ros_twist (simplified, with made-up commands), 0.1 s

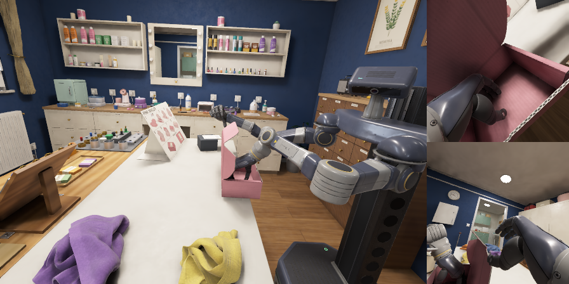R 621 -171 1046, -13 91 -39, 37 41 83, 53, tips 15 13 124, 21 81 125, 4 81 125, -13 81 122, -27 84 109. L 542 9 818, 0 0 -100, -97 22 0, 35, tips 14 -22 125, 21 -73 126, 4 -72 126, -12 -73 122, -27 -75 109. Base. Camera 667 796 1251, 0 -95 -32, -100 -1 5

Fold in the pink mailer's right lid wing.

right_twist: {linear: {x: 0.088, y: -0.016, z: -0.061}, angular: {x: 0.24, y: 1.16, z: -0.26}}
right_gripper: {position: 0.058}
right_thumb: {thumb_x: 0.000, thumb_y: 0.000, thumb_z: 0.000}
right_index: {index_x: 0.000, index_y: 0.000, index_z: 0.000}
right_middle: {middle_x: 0.000, middle_y: 0.000, middle_z: 0.000}
right_ring: {ring_x: 0.000, ring_y: 0.000, ring_z: 0.000}
right_little: {little_x: 0.000, little_y: 0.000, little_z: 0.000}
left_twist: {linear: {x: 0.000, y: 0.000, z: 0.000}, angular: {x: 0.00, y: 0.00, z: 0.00}}
left_gripper: {position: 0.041}
left_thumb: {thumb_x: 0.000, thumb_y: 0.000, thumb_z: 0.000}
left_index: {index_x: 0.000, index_y: 0.000, index_z: 0.000}
left_middle: {middle_x: 0.000, middle_y: 0.000, middle_z: 0.000}
left_ring: {ring_x: 0.000, ring_y: 0.000, ring_z: 0.000}
left_little: {little_x: 0.000, little_y: 0.000, little_z: 0.000}
cmd_vel: {linear: {x: 0.000, y: 0.000}, angular: {z: 0.00}}
